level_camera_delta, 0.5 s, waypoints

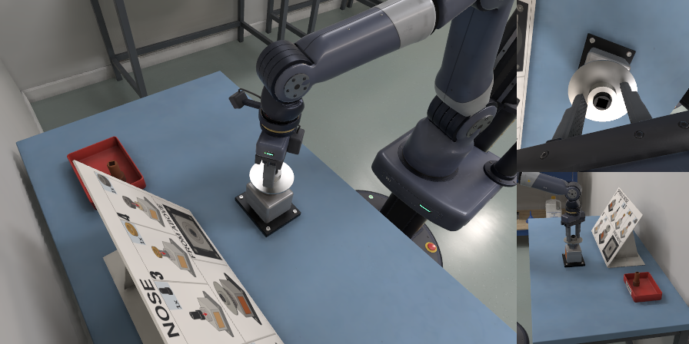R 55 482 409, 1 100 0, 29 0 96, 47. Camera 612, 4 76 64, 100 -6 0

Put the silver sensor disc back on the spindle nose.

R504440501500500500500
